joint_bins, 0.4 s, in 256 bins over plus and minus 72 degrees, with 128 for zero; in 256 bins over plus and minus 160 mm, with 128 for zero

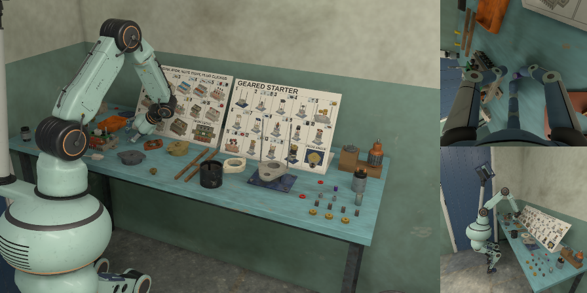R joints 11 29 114 64 58 31, 420 100 26, 4 74 -67, -4 -67 -74, 25, tips 0 -21 147, 18 10 147, -18 10 147. Torso joints 181. Base. Camera -903 -927 783, 81 38 -44, 43 -90 1

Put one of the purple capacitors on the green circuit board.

128 128 128 128 128 128 29 128 132 128 125 125 128 132 126 128 128 128 128 128
